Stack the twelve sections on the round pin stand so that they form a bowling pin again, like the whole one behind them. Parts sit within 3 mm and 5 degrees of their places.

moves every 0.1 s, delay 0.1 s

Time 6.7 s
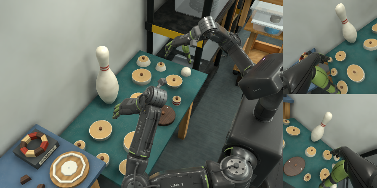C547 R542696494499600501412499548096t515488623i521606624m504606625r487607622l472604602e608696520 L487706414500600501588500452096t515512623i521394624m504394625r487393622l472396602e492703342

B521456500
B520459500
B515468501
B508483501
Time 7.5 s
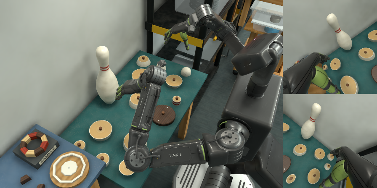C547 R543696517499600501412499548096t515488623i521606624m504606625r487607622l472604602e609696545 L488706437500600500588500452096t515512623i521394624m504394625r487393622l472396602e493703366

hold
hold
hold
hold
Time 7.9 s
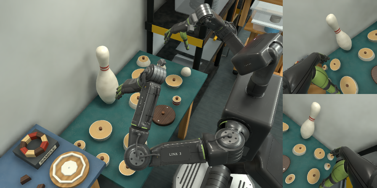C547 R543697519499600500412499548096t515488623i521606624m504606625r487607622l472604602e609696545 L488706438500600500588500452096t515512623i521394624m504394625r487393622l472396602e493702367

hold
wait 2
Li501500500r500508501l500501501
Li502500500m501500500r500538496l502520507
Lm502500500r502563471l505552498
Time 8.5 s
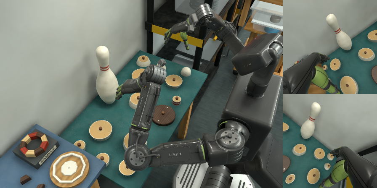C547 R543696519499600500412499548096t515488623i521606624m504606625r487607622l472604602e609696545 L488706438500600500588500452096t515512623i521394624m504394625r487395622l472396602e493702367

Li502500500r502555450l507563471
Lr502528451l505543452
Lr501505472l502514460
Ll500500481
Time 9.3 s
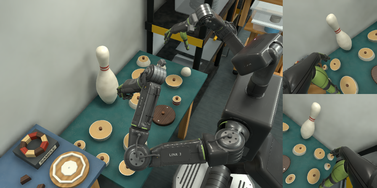C547 R543696519499600500412499548096t515488623i521606624m504606625r487607622l472604602e609696545 L488706438500600500588500452096t515512623i524395624m506394625r490460566l479461560e493702367

Rm502500500r502437471l505448498
Ri502500500r502445450l507437471
Rr502472451l505457452
Rr501495472l502486460
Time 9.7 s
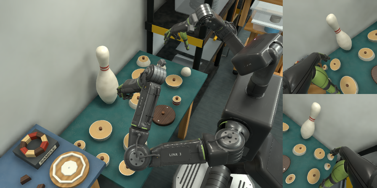C547 R543696519499600500412499548096t515488623i523605624m506606625r489541585l478543590e609696545 L488706438500600500588500452096t515512623i524395624m506394625r490460566l479461560e493702367

Rl500500482
Rr500501497
R501501500t500511501i500485501m500488500r500500498l501500498 L500501497t500489501i500515501m500512500
R502505501t500512501e508500502 L500504493e501500490
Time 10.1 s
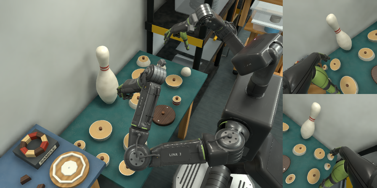C547 R543696519499600500412499548096t515488623i524605624m506606625r490540567l478539561e609696545 L488706438500600500588500452096t515512623i524395624m506394625r490460566l479461559e493702367

R502513503t500513501i500487500m500488500e517500503 L499508487500499500500t500487501i500513500m500512500e502497478
R502521506t500512500i500490500m500488500e525500504 L497513479t500488500i500510500m500512500e505495466
R503529509t500513500i500488500m500488500e530504504 L496519472500499500500t500487500i500512500m500512500e509495454
R504534511t500512500i500488500m500488500 L495524466500498500500t500488500i500512500m500512500e514498449
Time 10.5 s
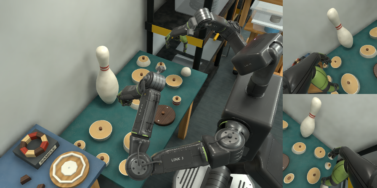C547 R543704521499600500412499548068t515505624i524586626m506589625r490540566l479539560e616696546 L487711431500600500588500453068t515496624i524414626m506411625r490460566l479461559e494702357

R505536511t500511500i500494500m500488500 L495527463t500489500i500506500m500512500
R505538511t500503500i500495500m500495500 L496529462501498500500t500496500i500505500m500505500
R505539511t500503500m500495500 L496530462t500497500m500505500
R504538511t500503500e521513497 L495530463500498500500t500497500
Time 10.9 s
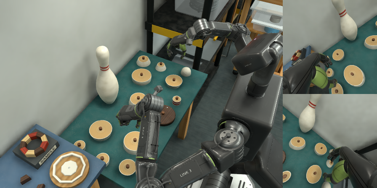C547 R545721526499600500412500548046t515515624i524576626m506577625r490540566l479539560e629701546 L485724415500600500590500456046t515485624i524424626m506423625r490460566l479461559e502703335

R504537510t500499500m501500500 L495530465t500500499m500501500
R503537509t500506499i500496499m500496499r500500499l500500499 L495530467500498500500t500493499i500504499m500504499r500500499l500500499
R502538508t500501500i500499500m500499500r501500500l500501500 L496532470500498500500t499500500i500501500m500501500r501500500l500499500
R501538506t500507499i500497499m500496499r500500499l500500499 L496536475500498500500t500494500i500503500m500503500r500500499l500500499
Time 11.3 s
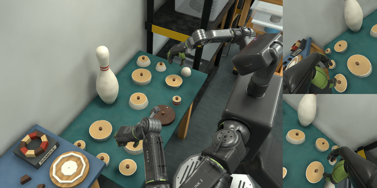C547 R547738531499600500412499548040t515518624i524573625m506574625r490540566l479539559e638705545 L482738400500600500591500458040t515481624i524427625m506426625r490460566l479461559e515704316

R501536505t500500501i500502500m500501500r500500501l500500501 L496538481t500501500i500498500m500499500r500500501l500500501
R502533504t500499500 L497536487500498500500
R502526502 L498529493t500502500i500498500
R501517500t500499500 L499519497
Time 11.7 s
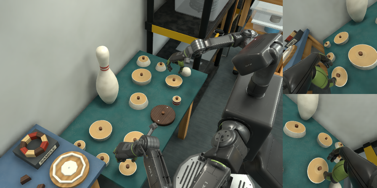C547 R547754533499600500412499548040t515519624i524574625m506574625r490540566l478539560e642708544 L480754393500600500592500460040t515481624i524426625m506426625r490460566l478461560e524702309

R500508500 L500510499
hold
R500500500
hold
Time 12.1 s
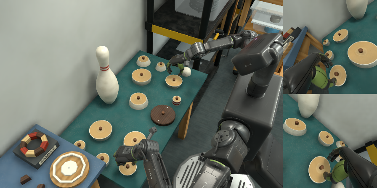C547 R547757533499600500412499548040t515519624i524574625m506574625r490540567l478539560e642709543 L480758392500600500592500460041t515481624i524426625m506426625r490460567l478461560e524702308

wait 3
R500498500
L500498500
hold
L500499500
hold
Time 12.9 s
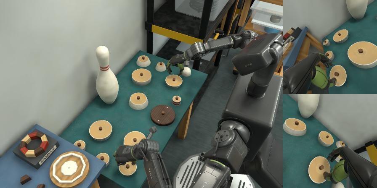C547 R547757533499600500412499548040t515519624i524574625m506574625r490540567l478539560e642709543 L480758392500600500592500460041t515481624i524426625m506426625r490460567l478461560e524702308

L500500500t500495500i500505500m500504500
L499502500t501490499i499505499m500504499r500500499l500500499
L499504500t500496500i500504500m500504500l501500500
L499505500t501487498i499506499m500506499r500500498l501500499
L499505500t500502501i500500501m500501501r500500501l501500500
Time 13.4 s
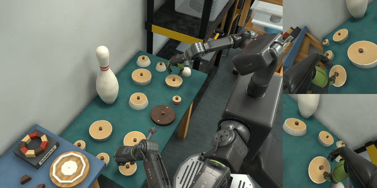C547 R547757533499600500412499548040t515519624i524574625m506574625r490540567l478539560e642709543 L480759392500600500592500460029t515474624i523430625m506430625r490460566l479461559e524703309

L500505500t500493499i500503500m500503500r500500499l500500499
L501505500t499507502i501497501m500497501r500500501l500500501
L501505500t499505501
L500505500
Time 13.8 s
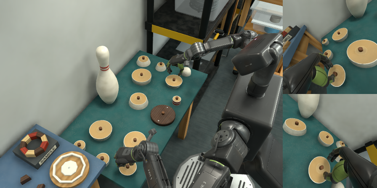C547 R547757533499600500412499548040t515519624i524574625m506574625r490540567l478539560e642709543 L480762393500600500592500460026t515472624i524432625m506431625r490460566l479461559e524704309

L500505500i500499500
L500505500
L500505500
L499505500
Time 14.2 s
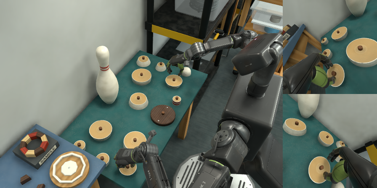C547 R547757533499600500412499548040t515519624i524574625m506574625r490540567l478539560e642709543 L480764392500600500592500460032t514476625i524430626m506430625r490460566l479461560e523704309

L499504500
L500504500
L500504501
L500503500
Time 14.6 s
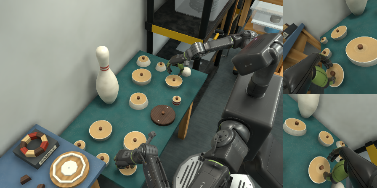C547 R547757533499600500412499548040t515519624i524574625m506574625r490540567l478539560e642709543 L479766393500600500592500460032t514476625i524430626m506430625r490460566l479461560e523705309

hold
L501500499
L501500500
L500500500
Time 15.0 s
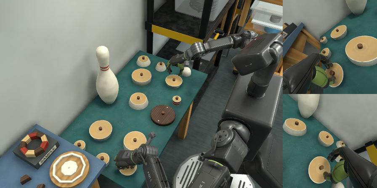C547 R547757533499600500412499548040t515519624i524574625m506574625r490540567l478539560e642709543 L479767392500600500592500460032t514476625i524430626m506430625r490460566l479461560e523706310

hold
L500500500
hold
L500501500
L500501500
L500501500
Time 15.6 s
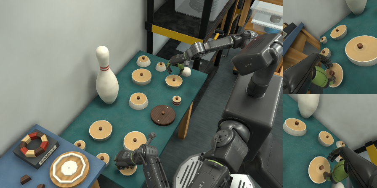C547 R547757533499600500412499548040t515519624i524574625m506574625r490540567l478539560e642709543 L479768393500600500592500460032t514476625i524430626m506430625r490460566l479461560e523706310

L500501500
L500499500t501500500
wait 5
L501499499
L502499498
L502499498499500501500
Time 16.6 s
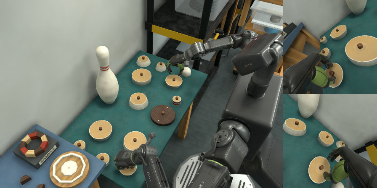C547 R547757533499600500412499548040t515519624i524574625m506574625r490540567l478539560e642709543 L479768393500600500592500460032t515477625i524430626m506430625r490460566l479461560e523706310

L502499498
L502500499500500500500
hold
hold
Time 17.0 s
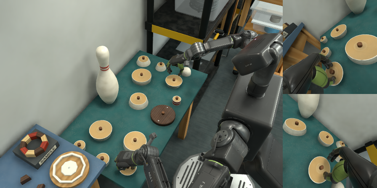C547 R547757533499600500412499548040t515519624i524574625m506574625r490540567l478539560e642709543 L480768392499600499592500460032t515477625i524430626m506430625r490460566l479461560e524705309

L500499500
Lt500494500i500506500m500505500
hold
Li500506500m500505500
Lt500495500i500506500m500505500
